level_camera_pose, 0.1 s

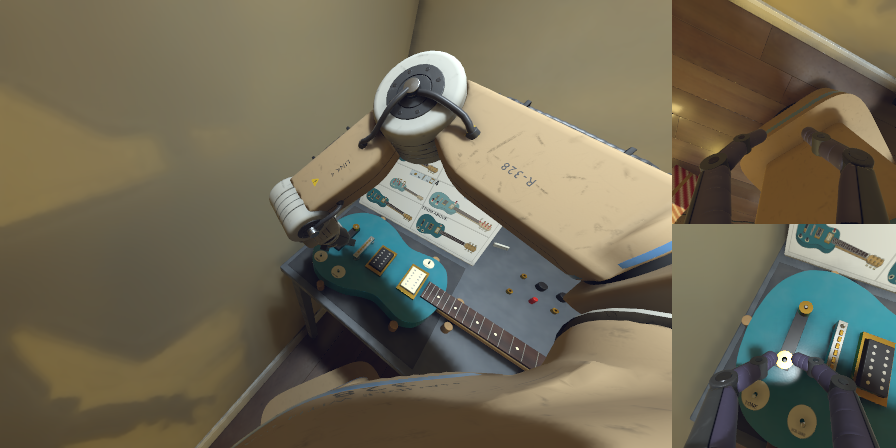R 8 500 381, 18 85 50, 94 0 -34, 15, tips 0 -15 146, 0 16 146. L -319 914 -165, 0 100 0, 22 0 98, 40, tips 0 28 146, 0 -28 147. Base. Head -20 49. Camera 1344, 0 75 66, 100 0 0
R502625345518585550594500466015t500500500i500500500 L420728209500600500522500598040t500500500i500500500 B500500500 E500500

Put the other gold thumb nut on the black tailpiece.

R502626345518585550594500466000t500507498i500491497
